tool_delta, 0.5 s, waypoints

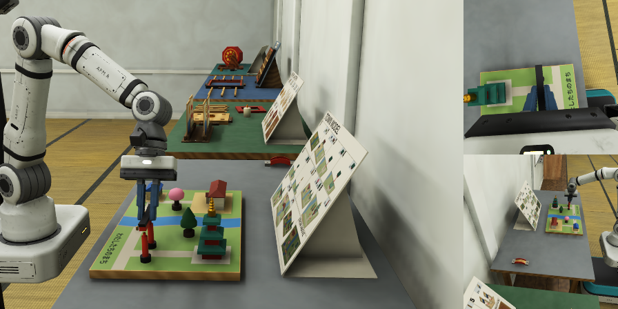R -174 384 888, -2 91 -42, -100 0 4, 13. Base. Camera 495, 0 28 96, 100 0 0

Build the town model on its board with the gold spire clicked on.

R496501504500500500487
